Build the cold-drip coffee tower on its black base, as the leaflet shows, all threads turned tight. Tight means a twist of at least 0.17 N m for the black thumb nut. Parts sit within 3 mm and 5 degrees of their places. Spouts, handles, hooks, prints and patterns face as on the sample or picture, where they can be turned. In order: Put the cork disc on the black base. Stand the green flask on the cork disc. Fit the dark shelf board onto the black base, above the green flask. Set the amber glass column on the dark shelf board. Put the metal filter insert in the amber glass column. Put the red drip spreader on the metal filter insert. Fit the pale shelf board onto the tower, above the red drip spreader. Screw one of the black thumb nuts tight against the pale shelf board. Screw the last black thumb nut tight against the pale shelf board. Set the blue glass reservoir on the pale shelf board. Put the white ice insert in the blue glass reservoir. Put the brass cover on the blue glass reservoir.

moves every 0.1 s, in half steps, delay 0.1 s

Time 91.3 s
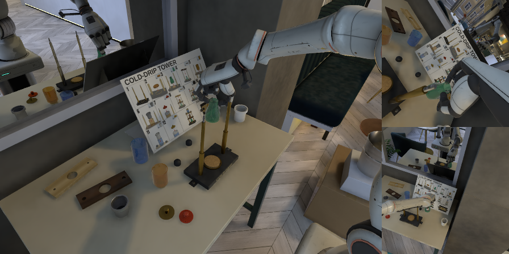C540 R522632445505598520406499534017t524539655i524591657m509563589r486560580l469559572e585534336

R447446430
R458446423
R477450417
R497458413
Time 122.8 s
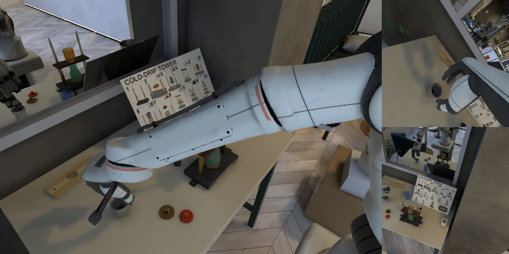C540 R450652356512597519414501550064t521524676i534609678m509609678r486557593l470556584e560534311

hold
hold
hold
R502510500
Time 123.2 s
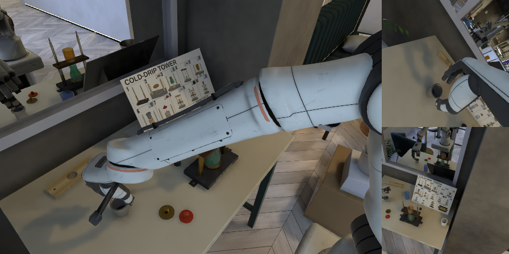C540 R450652356512597519413501550064t521524676i534609678m509609678r486557593l470556584e560534312

R502524500
R502534500
R504534500
R504526500
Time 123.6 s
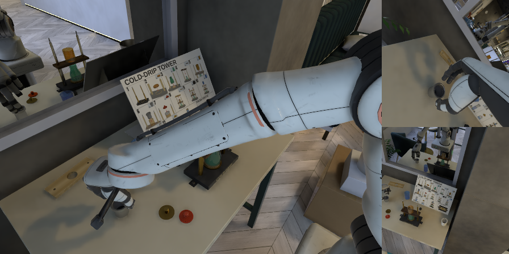C540 R450657356512597519413501550064t521524676i534609678m509609678r486557593l470556584e558536312

R502518500t500503500i500497500m500497500
R502510500t500508500i500491500m500492500
R502504500t500502500i500499500m500499500
Rt501505499i500498499m500498499r500500499l500500499
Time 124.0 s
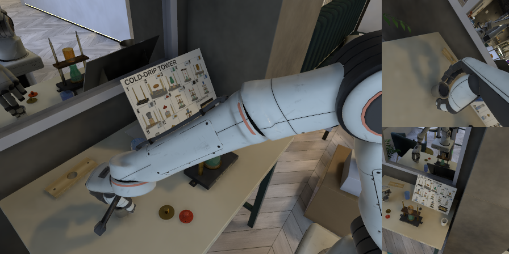C540 R450662356512597519413501550057t521527677i534605678m509606678r486557593l470556584e555537313

Rt500503500i500495500m500495500r500500501l500499500
Ri500495500m500496500r500500501
Rt500499500i500501500m500501500l500500501
Rt501504500i500501500m500501500r500500499l500500499
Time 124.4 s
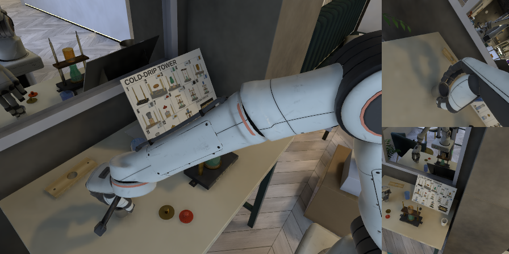C540 R450662356511597519413500550051t521529677i534601678m509602678r486557594l470555584e555537313

Rt501508499i500499500m500498499r500500496l501501497
R504496500t501509499i499496500m500495499l501501496
R504482500i499495499r500500496l501501496
R504462504t500509499i499493499m500493499r500500496l501501496
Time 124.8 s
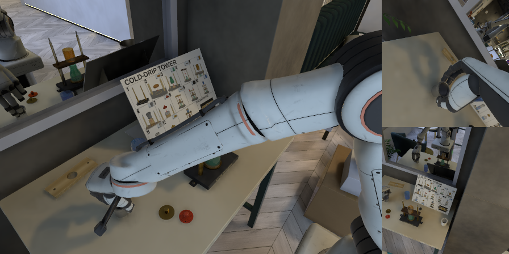C540 R450662356512597519413500550050t522532676i534603678m509603678r486557591l470556582e555537313

R506442521r500500496
R514430538t500510498i500495499r500501496l500501497
R522416553m500495499r500501496l500501497
R530416556
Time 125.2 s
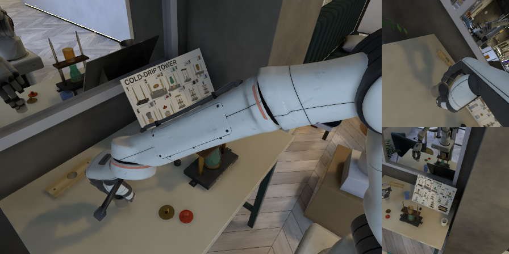C540 R452651360511597519413500550049t521531677i534601678m509602678r486557586l470557577e561534313

R536416558r499501496l500501497
R542416559
R548418558
R552422556t501510498r500502499l500501499
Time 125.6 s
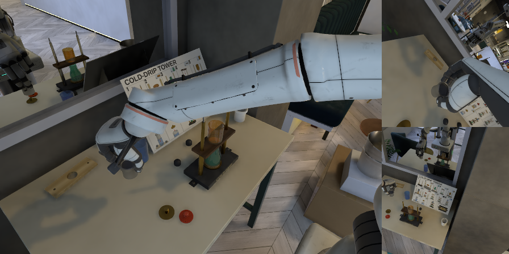C540 R459633373511598519413500550049t521531676i534601678m509602678r486558581l469559573e572530313

R558424555
R563428551
R567432552r499502499
R571434550
